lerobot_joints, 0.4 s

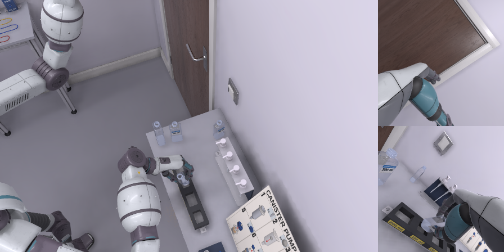R joints 58 58 -69 124 12 -97 77, 608 -325 119, 11 -34 -93, 90 -36 24, 24, tips 21 35 153, 34 79 155, 9 79 155. L joints 76 13 -11 95 46 -66 86, 823 50 768, 30 -96 0, -96 -30 -2, 119, tips 21 14 152, 30 -130 154, 6 -130 154. Torso joints 556. Camera 312 -804 1458, 31 41 -86, 75 -66 -5
{"right_j1.pos": 58.2, "right_j2.pos": 58.0, "right_j3.pos": -69.4, "right_j4.pos": 123.5, "right_j5.pos": 11.7, "right_j6.pos": -97.0, "right_j7.pos": 77.3, "right_grip.pos": 20, "right_thumb_x.pos": 20.9, "right_thumb_y.pos": 34.6, "right_thumb_z.pos": 153.1, "right_index_x.pos": 33.8, "right_index_y.pos": 78.8, "right_index_z.pos": 154.5, "right_middle_x.pos": 9.0, "right_middle_y.pos": 79.2, "right_middle_z.pos": 154.5, "left_j1.pos": 76.2, "left_j2.pos": 12.5, "left_j3.pos": -10.9, "left_j4.pos": 95.0, "left_j5.pos": 46.0, "left_j6.pos": -65.8, "left_j7.pos": 86.4, "left_grip.pos": 100, "left_thumb_x.pos": 21.4, "left_thumb_y.pos": 13.5, "left_thumb_z.pos": 151.9, "left_index_x.pos": 29.9, "left_index_y.pos": -129.6, "left_index_z.pos": 153.6, "left_middle_x.pos": 5.8, "left_middle_y.pos": -130.1, "left_middle_z.pos": 154.5, "t1.pos": 556.2}

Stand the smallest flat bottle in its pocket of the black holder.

{"right_j1.pos": 57.9, "right_j2.pos": 57.9, "right_j3.pos": -69.3, "right_j4.pos": 123.3, "right_j5.pos": 11.6, "right_j6.pos": -96.9, "right_j7.pos": 77.8, "right_grip.pos": 7, "right_thumb_x.pos": 23.0, "right_thumb_y.pos": 56.5, "right_thumb_z.pos": 147.0, "right_index_x.pos": 31.9, "right_index_y.pos": 68.0, "right_index_z.pos": 151.6, "right_middle_x.pos": 8.4, "right_middle_y.pos": 68.6, "right_middle_z.pos": 150.5, "left_j1.pos": 76.2, "left_j2.pos": 12.6, "left_j3.pos": -10.9, "left_j4.pos": 94.9, "left_j5.pos": 46.1, "left_j6.pos": -65.7, "left_j7.pos": 86.3, "left_grip.pos": 100, "left_thumb_x.pos": 21.3, "left_thumb_y.pos": 13.5, "left_thumb_z.pos": 151.9, "left_index_x.pos": 30.0, "left_index_y.pos": -129.5, "left_index_z.pos": 153.6, "left_middle_x.pos": 5.8, "left_middle_y.pos": -130.1, "left_middle_z.pos": 154.5, "t1.pos": 556.2}
